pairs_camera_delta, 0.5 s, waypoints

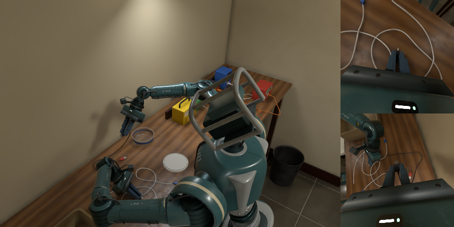R -219 88 1383, -43 90 1, -77 -37 52, 15. L -149 374 1319, 64 71 30, -27 56 -78, 9. Base. Camera 1087, 0 -81 -58

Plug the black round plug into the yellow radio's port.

R: position x=+32 y=-162 z=-66 rotation rx=-1.2 ry=+15.5 rz=+12.4 grip=-14 | L: position x=-64 y=-165 z=-88 rotation rx=-0.2 ry=-22.8 rz=-13.2 grip=-9 | base forward=+0 left=+0 turn_left=+0.0
